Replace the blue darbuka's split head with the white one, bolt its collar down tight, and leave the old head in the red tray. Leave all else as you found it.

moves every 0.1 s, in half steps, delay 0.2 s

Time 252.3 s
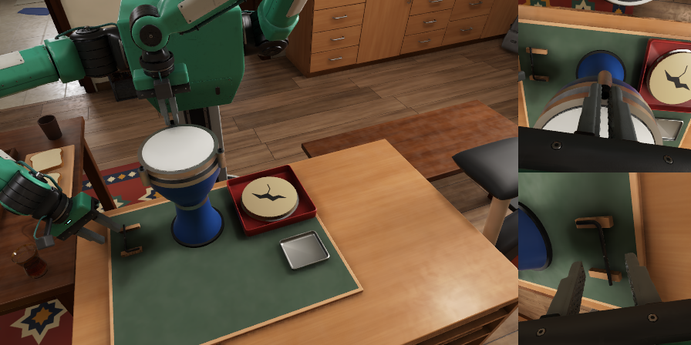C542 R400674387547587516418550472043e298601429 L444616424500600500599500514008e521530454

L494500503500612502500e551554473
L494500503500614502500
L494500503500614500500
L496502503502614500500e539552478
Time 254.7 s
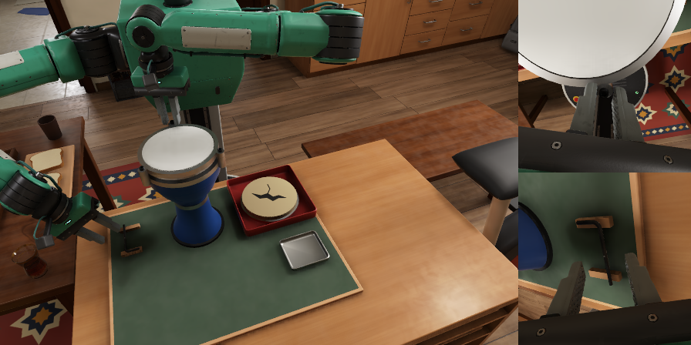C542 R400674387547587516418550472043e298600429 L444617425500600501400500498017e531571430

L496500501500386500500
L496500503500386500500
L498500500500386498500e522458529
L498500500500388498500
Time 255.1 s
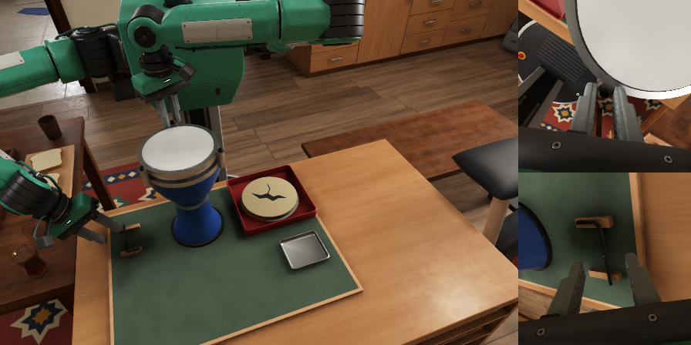C542 R400674387547587516418550472043e298601429 L443617424500600501434500425017e532563434

L496500501500388500500
L496502503500386500500e519458534
L498500500500386500500
L498500500500386498500
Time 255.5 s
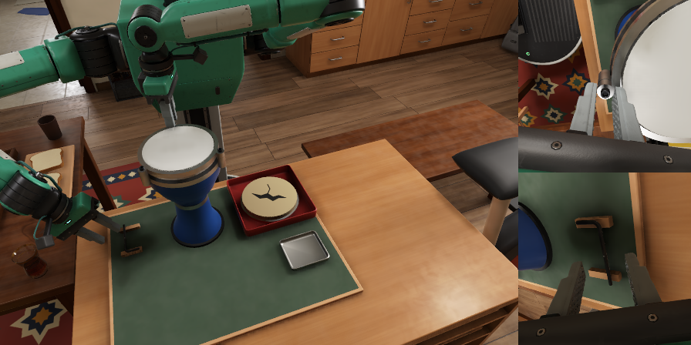C542 R399674387547587516418550472043e298601429 L443616424500600501511501401017e531553438

L498502500500388498500e510454539
L496500501500388500500
L496500503498386500500
L498500502500386498500
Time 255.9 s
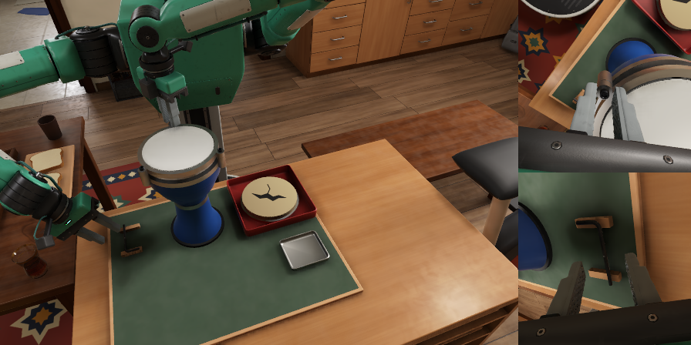C542 R400674387547587516418550472043e298601429 L444617424500600500581500441017e528543444

L498500500500386498500e495450547
L498500500500386500500
L498500500500388500500
L498502500500388498500e483452551
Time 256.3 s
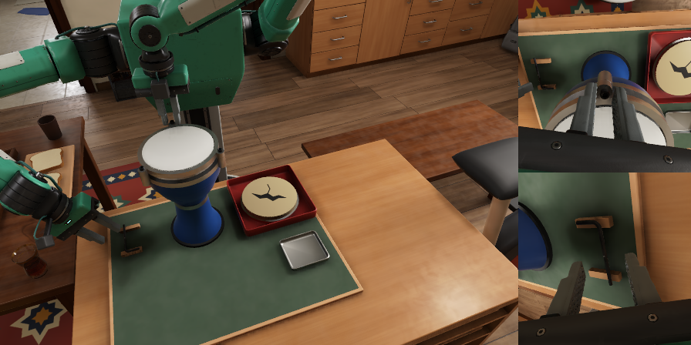C542 R400674387547587516418550472043e298601429 L444616424500600500598500521017e523532452

L498502500500386498500
L496500501500386498500
L496500503500390500500
L498500500500404500500
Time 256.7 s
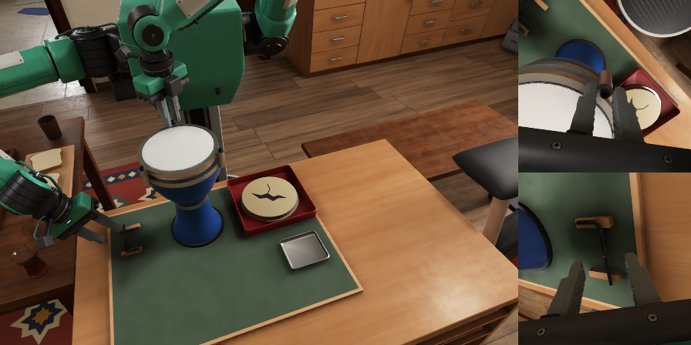C542 R400674387547587516418550472043e298601429 L444616424500600500551500586017e515522461

L498500500500424500500
L498500500500456500500
hold
hold
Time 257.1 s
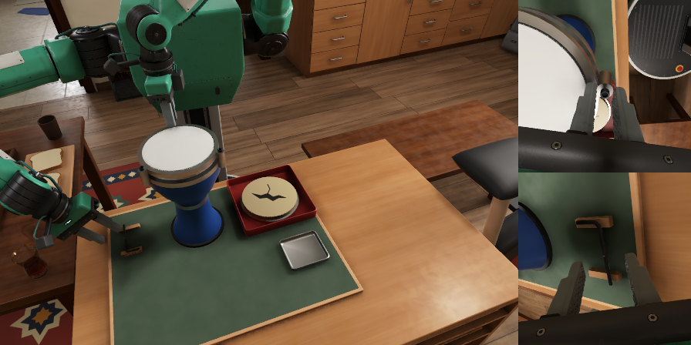C542 R400674387547587516418550472043e298601429 L444616424500600500489500599017e505515470

L498502500500530498483
L496502501500562498500
L496502501500588500500
L496502501500604502500
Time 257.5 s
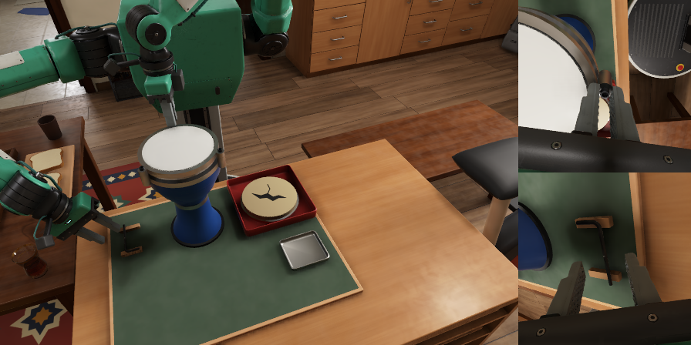C542 R400674387547587516418550472043e298601429 L444616425501600500501500600009e505515470

L496502501500614502500
L496502501500614500500
L496502501500614500500e566546464
L496502503500614502500
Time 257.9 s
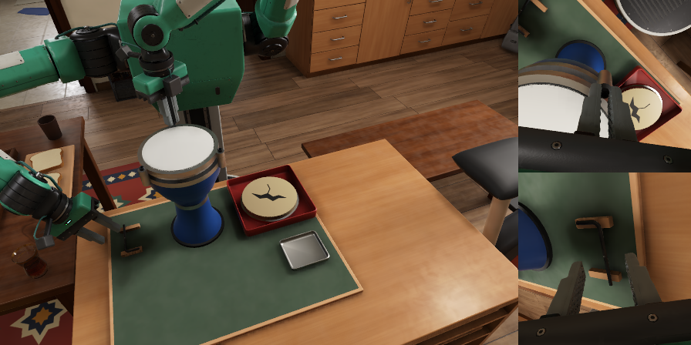C542 R400674387547587516418550472043e298601429 L444616424500600500562500579008e515523461

L496502503500614502500
L496502503500612500500
L496502503500612500500
L496504503500614502500e549554473
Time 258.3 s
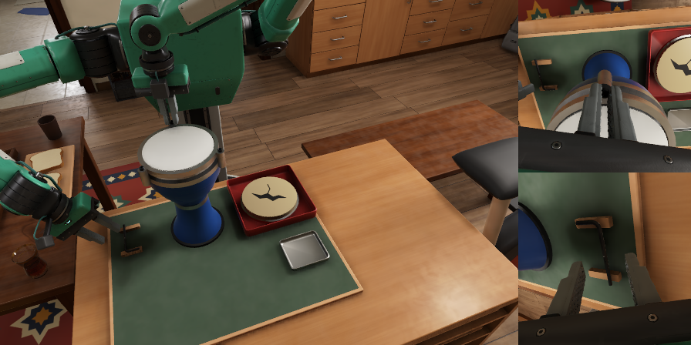C542 R400674387547587516418550472043e298601429 L444616424500600500600500497008e524533451

L496504503500614502500
L496504503500614500500
L496504503502612500500
L496504503502612500500e538552480
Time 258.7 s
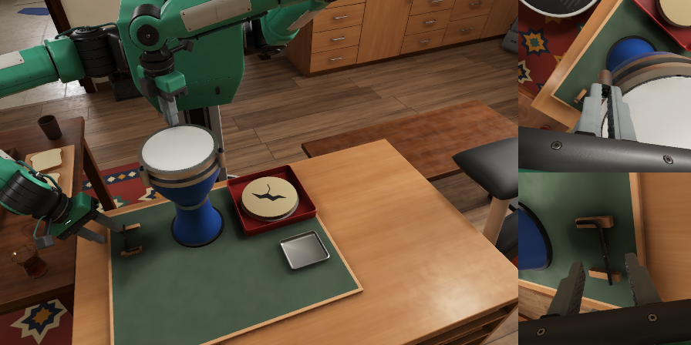C542 R400674387547587516418550472043e298600429 L444616424499600499565500424008e529543444

L496504503500614500500
L496504503500614500500
L496504503502614500500e532552485
L496504503502614500500
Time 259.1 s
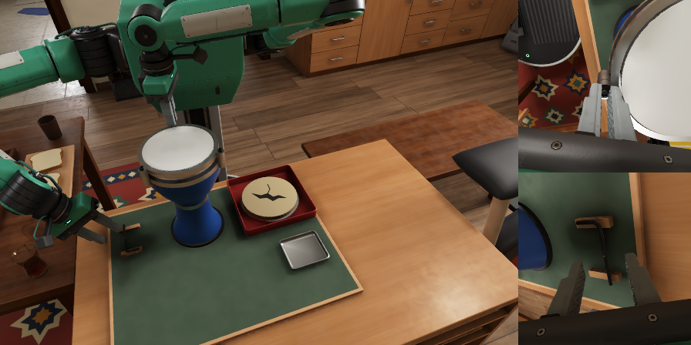C542 R400674387547587516418550472043e298600429 L444616424500600500488500401008e531554438

L496504503502614502500
L496504503502612502500e527546490
L496504503500612500500
L496504503500614500500
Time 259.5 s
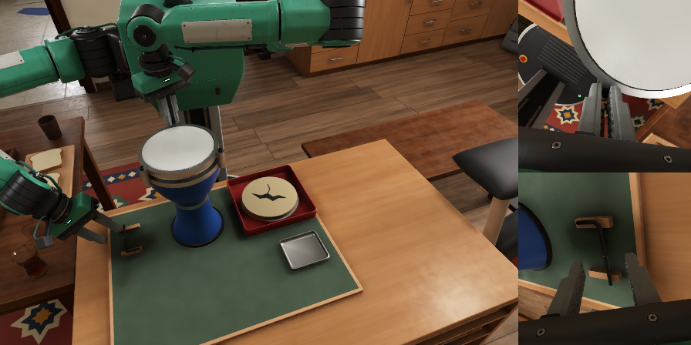C542 R400674387547587516418550472043e298601429 L444616424500600500419500442008e532564433

L496504501500614500500
L496504501500610500500e521542495
L496504501500596500500
L496504501500574500510
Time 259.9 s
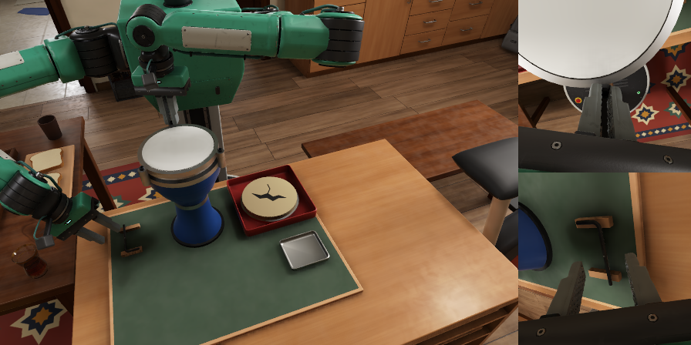C542 R400674387547587516418550472043e298600429 L444616424500600500402500520008e531572430

L496504501500516500500
L496504503500458500500
L496500503500416500500e529472520
L496500503500396500500
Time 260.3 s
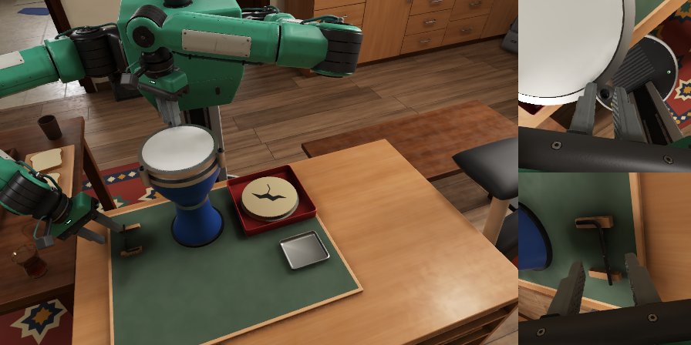C542 R400674387547587516418550472043e298601429 L444617424500600500414500550018e531577428

L496500503500388500500
L496502503502386500500e528464524
L496500501500386500500
L496500501500386500500
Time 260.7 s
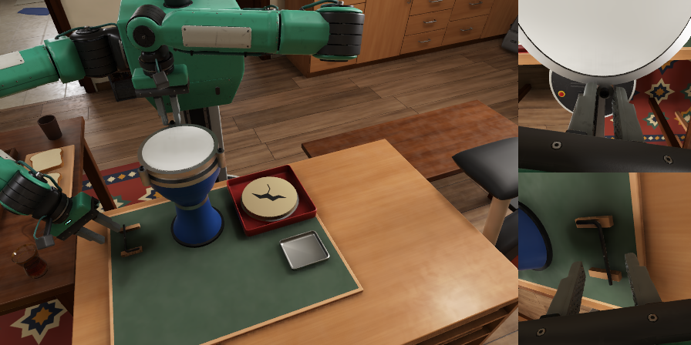C542 R400674387547587516418550472043e298601429 L444617425500600500401500488018e532570431

L498500502500386500500
L498500500500386500500e524462529
L496500501500386500500
L496500503500386500500
